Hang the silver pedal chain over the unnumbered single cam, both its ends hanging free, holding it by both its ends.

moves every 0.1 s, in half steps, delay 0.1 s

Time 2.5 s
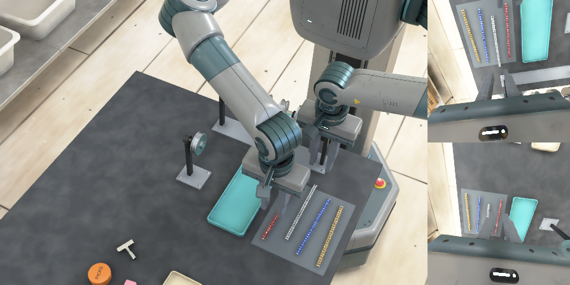C550 R531771425504600508412499548028e486685492 L558771457502600503412500548028e630680420

R541560483 L499562509500500500500
R529548487 L500550507
R520538494 L500540507
R509524496 L500524504
R504512500 L498512503
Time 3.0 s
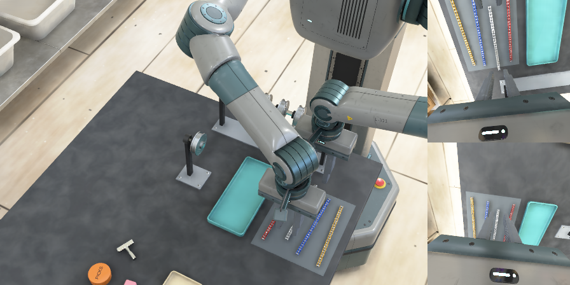C550 R538781422504600508412500548028e493693488 L558782458502600504412500548028e627687419

hold
hold
L501498503
hold
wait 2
R500496504 L500496504
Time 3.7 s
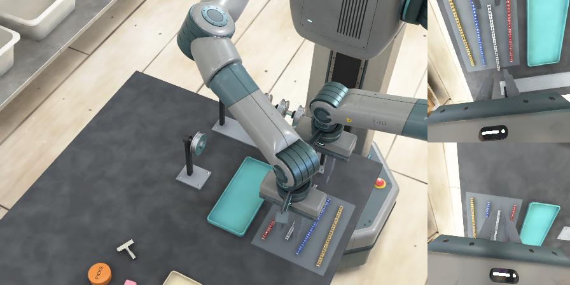C550 R538782422504600508412500548028e493693488 L558782458502600504412500548028e627687419

R499494506
hold
hold
hold
R499502502 L499500502
R497514501 L497512501
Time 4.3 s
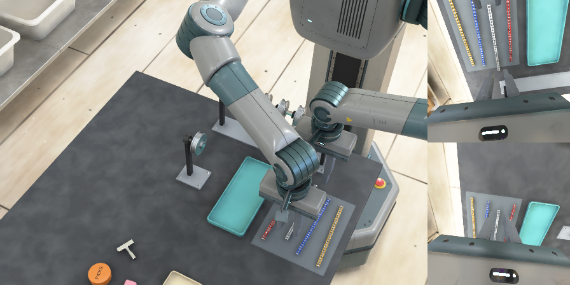C550 R538782422504600508412500548028e492693488 L558782458502600504412500548028e627687419

R498528499500498500500 L497524501
R498538499 L497536501
R500540500 L497538501
R499534502 L499534502
R498526503e507516497 L498524503500500500500
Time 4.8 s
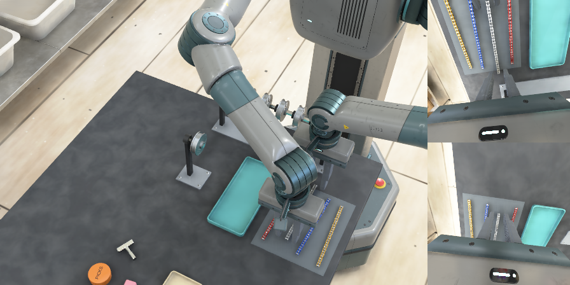C550 R538789421504600508412500548028e493698487 L557789458502600504412500548028e626692418

R498514503 L500514504
hold
hold
hold
R501500503500500500472 L499500502500500500472
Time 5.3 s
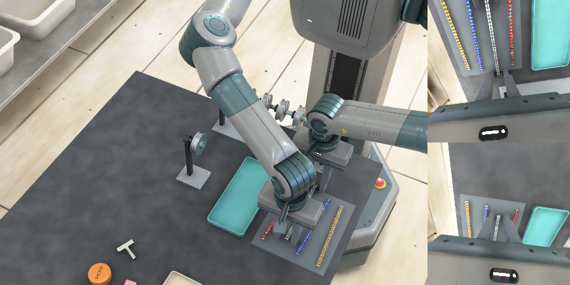C550 R537791421504600507412500548026e494698487 L557791458502600504412500548028e625693418

hold
hold
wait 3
R500488504 L499486502
R499474506 L497472501
R495450509 L493448500e501464505
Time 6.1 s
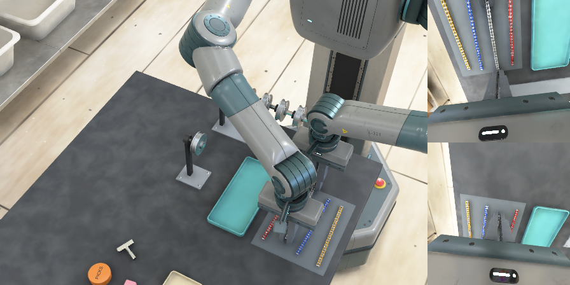C550 R537789422504600508412500548006e493697487 L557788458502600504412500548006e626692418

R491428511 L486430503e498452508
R482408515 L476410509497500501500e488440512
R468394518 L466396514496500502500e478434517
R451388524 L450388521491500504500e462426521
R436386529 L436388529488500504500e448422525
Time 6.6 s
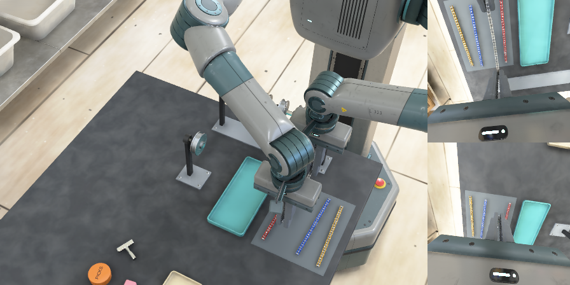C550 R531769425504600507412500548006e488685491 L550769460500600501412500548006e623679421

R423392535 L423394535484500507500e429422532
R413398539 L411400540483500509500e418424539
R404408543 L401410543482500510500e410430544
R395418546 L394420544481498512500e401436552
R388430549 L388434547481500512500e393444557
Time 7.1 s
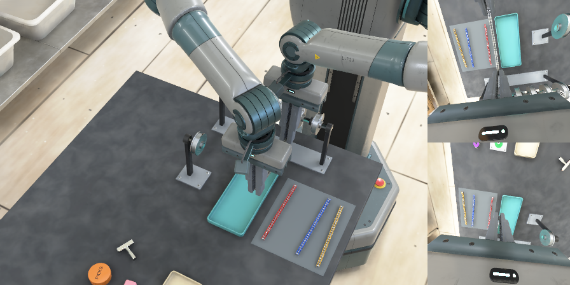C550 R512749432504600507412500548006e473673502 L531749467494599488412500547006e606663429

R384442549 L384444549482500510500
R384456549 L384456549485500510500
R389466548 L389468548488500509500
R401478543 L400478542491500506500
R413486539502498501500e456498546 L412488538492500505500
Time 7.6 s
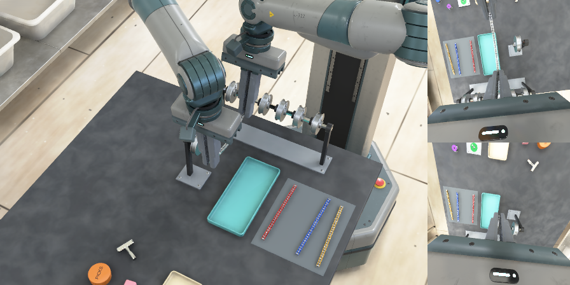C550 R491742441504600507412500548006e458669516 L510742476489597479412501547006e583655442

R428494531 L427494533
R440496527 L441498528
R455498520 L457500521
R467500515 L468500514
R483500509 L482500510
